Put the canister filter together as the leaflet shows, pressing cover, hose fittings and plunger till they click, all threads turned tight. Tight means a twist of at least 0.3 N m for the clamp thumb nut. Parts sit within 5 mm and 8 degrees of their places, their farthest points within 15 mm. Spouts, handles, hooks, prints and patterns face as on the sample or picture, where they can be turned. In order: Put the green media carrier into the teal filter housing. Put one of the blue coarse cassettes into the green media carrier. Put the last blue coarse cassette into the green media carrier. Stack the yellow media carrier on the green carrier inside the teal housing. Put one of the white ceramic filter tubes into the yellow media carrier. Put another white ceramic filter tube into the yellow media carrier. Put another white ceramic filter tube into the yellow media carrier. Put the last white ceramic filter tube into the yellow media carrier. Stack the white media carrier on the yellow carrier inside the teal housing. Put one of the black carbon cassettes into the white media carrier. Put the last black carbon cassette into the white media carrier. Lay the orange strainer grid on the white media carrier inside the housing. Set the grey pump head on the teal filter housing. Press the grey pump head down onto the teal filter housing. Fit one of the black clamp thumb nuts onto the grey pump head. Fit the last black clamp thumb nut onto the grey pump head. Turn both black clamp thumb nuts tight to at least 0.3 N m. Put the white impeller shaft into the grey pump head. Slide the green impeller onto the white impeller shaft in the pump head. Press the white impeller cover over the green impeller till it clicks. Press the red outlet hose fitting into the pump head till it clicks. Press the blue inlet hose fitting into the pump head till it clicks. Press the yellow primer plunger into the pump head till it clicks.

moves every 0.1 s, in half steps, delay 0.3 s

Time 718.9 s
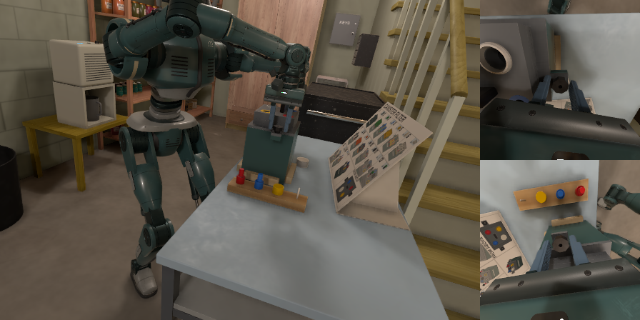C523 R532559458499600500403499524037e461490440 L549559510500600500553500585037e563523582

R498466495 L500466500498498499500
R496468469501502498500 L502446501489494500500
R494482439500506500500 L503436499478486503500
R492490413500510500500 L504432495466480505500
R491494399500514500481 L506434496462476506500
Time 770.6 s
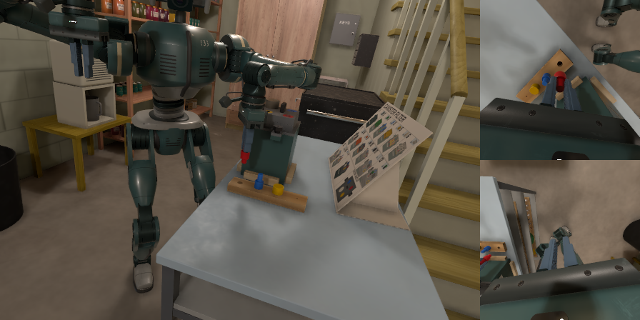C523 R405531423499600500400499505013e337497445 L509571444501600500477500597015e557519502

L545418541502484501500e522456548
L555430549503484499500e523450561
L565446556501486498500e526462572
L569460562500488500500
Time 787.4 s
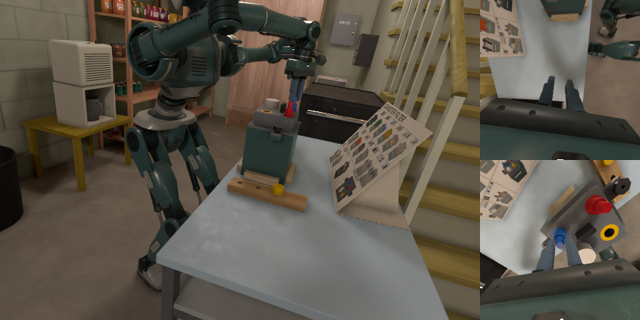C523 R548540494500600500426500432022e483485456 L556531562505598480415515551022e541510640

R480498400500510500500
R480512398500510500500
R482526400500512500500
R482538405500514500500e466516457
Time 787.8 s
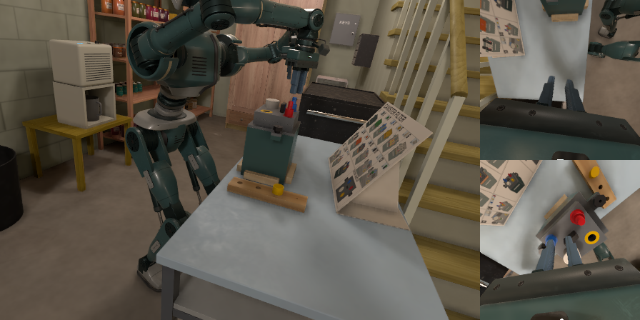C523 R545534482500600500424500435026e477483450 L556531562505598480415515551022e541510640

R483552409499514502500
R485562416497514501500
R488574426498514499500
R489580435500514500500
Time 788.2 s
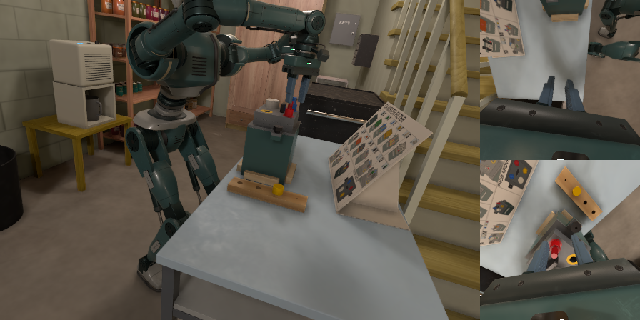C523 R541539460500600500419500442044e469486438 L556531562505598480415515551022e541510640

R489588445500512500500
R492596455500510500500
R493600466500506500500
R495600473498504499500
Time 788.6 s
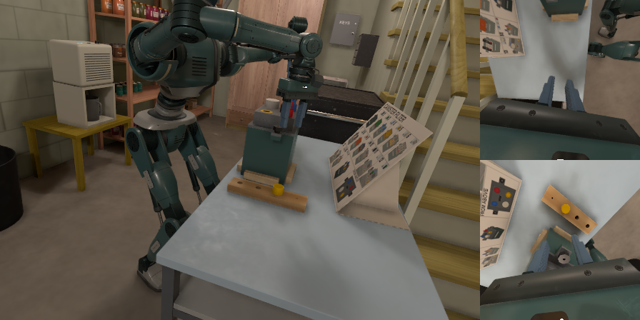C523 R538554443499600500413500451044e465494431 L556531562505598480415515551022e541510640

R498598482
R500590489e513540500
R499570496e509526503
R500546500e508520503
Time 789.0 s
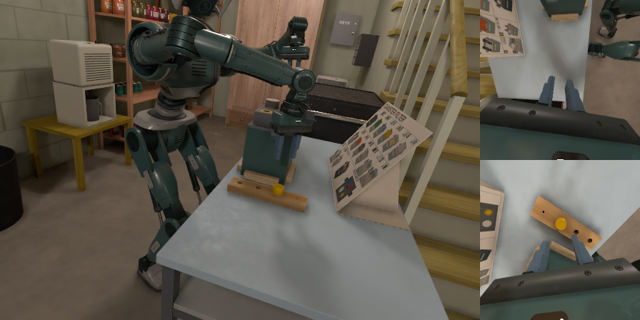C523 R536576435499600500410499455044e464504427 L556531562505598480415515551022e541510640

R500522500
hold
hold
hold
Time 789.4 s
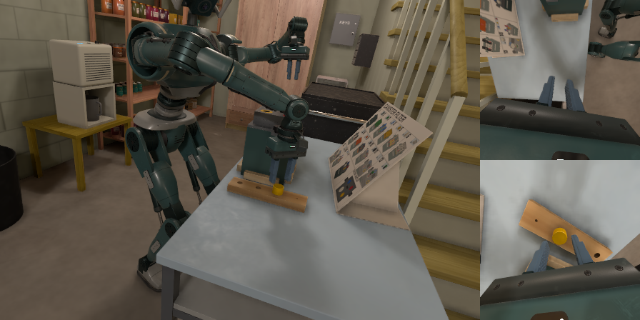C523 R536591434499600500410499456044e466511428 L556531562505598480415515551022e541510640

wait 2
R500510500
R500520500503500499500
R500526500
R500524500500500500500
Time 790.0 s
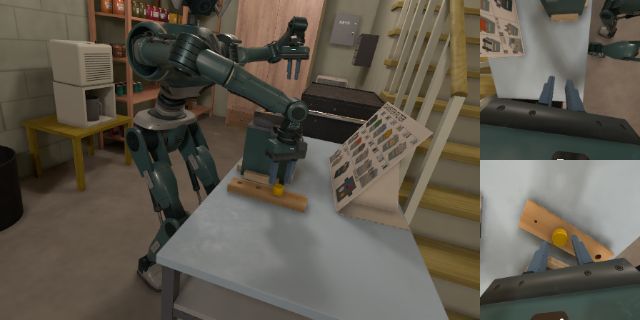C523 R536592434500600500410500456044e466512428 L556531562505598480415515551022e541510640

R499520502
R500516500
R500510500
hold
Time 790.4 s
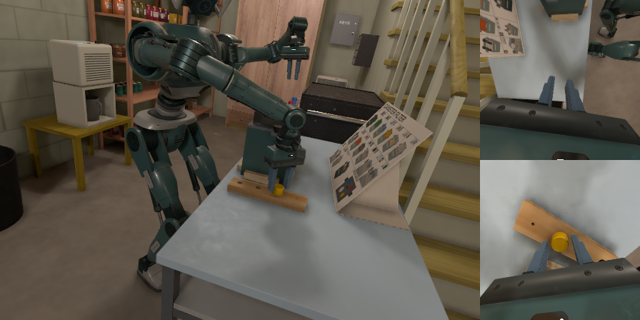C523 R536598434500600501410500456044e467515428 L556531562505598480415515551022e541510640

hold
R500500500500500500477
hold
hold
hold
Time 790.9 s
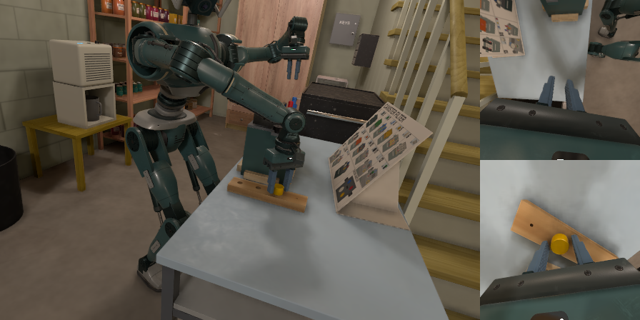C523 R536599434500600500410500456044e467516428 L556531562505598480415515551022e541510640

hold
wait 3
R500484500
R500464500
R502442501
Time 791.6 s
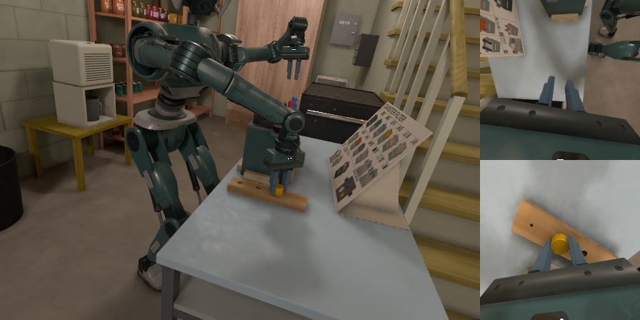C523 R536599434500600500410500456031e467516428 L556531562505598480415515551022e541510640

R499426502
R499412504500498500500
R497402508500496500500
R498400512500492500500
